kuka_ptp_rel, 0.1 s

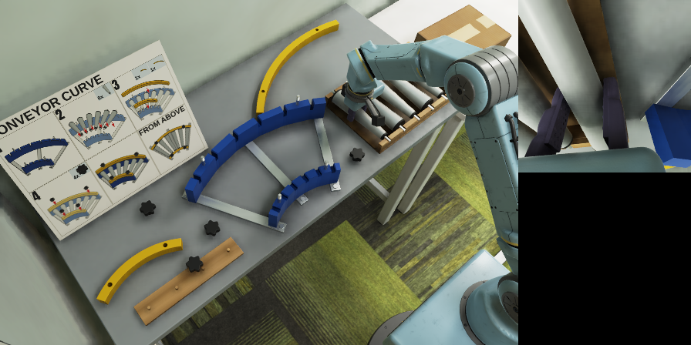R joints 13 46 3 87 -17 55 -23, 631 -112 27, -1 0 -100, 1 100 0, 33. Torso joints 504. Base. Camera 195 553 993, 40 -32 -86, -62 -78 0

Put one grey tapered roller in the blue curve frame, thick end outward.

PTP_REL {A1 -0.55, A2 -1.44, A3 0.02, A4 -0.28, A5 -0.61, A6 1.89, A7 -0.49}
GRIP(0.0)
